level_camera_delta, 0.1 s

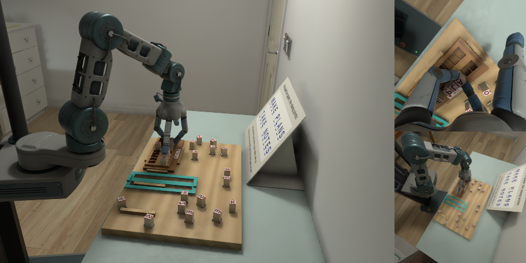R -79 566 1106, 0 100 0, 99 0 -11, 16, tips 0 -18 157, 120 0 141, 0 17 158, -120 0 142. Base. Camera 635, 1 43 90, 100 -3 0

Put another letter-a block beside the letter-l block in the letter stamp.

R500500500500501500499t500499500i500500500m500499500r500500500 B500500500
